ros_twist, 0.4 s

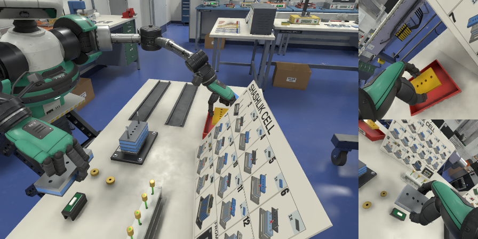R 431 -294 149, 0 0 -100, 99 14 0, 51, tips 15 12 124, 23 78 125, 6 78 126, -10 43 56, -22 42 51. L 677 187 68, -1 4 -100, -99 -13 0, 51, tips 15 -13 125, 24 -79 126, 6 -79 126, -10 -43 56, -22 -42 51. Base. Camera 777 -516 496, -30 78 -54, 93 36 0

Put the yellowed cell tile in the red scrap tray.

right_twist: {linear: {x: 0.001, y: -0.001, z: -0.001}, angular: {x: 0.00, y: 0.00, z: 0.00}}
right_gripper: {position: 0.036}
right_thumb: {thumb_x: 0.000, thumb_y: 0.000, thumb_z: 0.000}
right_index: {index_x: 0.000, index_y: 0.000, index_z: 0.000}
right_middle: {middle_x: 0.000, middle_y: 0.000, middle_z: 0.000}
right_ring: {ring_x: 0.000, ring_y: 0.000, ring_z: 0.000}
right_little: {little_x: 0.000, little_y: 0.000, little_z: 0.000}
left_twist: {linear: {x: 0.003, y: -0.001, z: -0.084}, angular: {x: -0.03, y: 0.01, z: 0.00}}
left_gripper: {position: 0.036}
left_thumb: {thumb_x: 0.000, thumb_y: 0.000, thumb_z: 0.000}
left_index: {index_x: 0.000, index_y: 0.000, index_z: 0.000}
left_middle: {middle_x: 0.000, middle_y: 0.000, middle_z: 0.000}
left_ring: {ring_x: 0.000, ring_y: 0.000, ring_z: 0.000}
left_little: {little_x: 0.000, little_y: 0.000, little_z: 0.000}
cmd_vel: {linear: {x: 0.000, y: 0.000}, angular: {z: 0.000}}
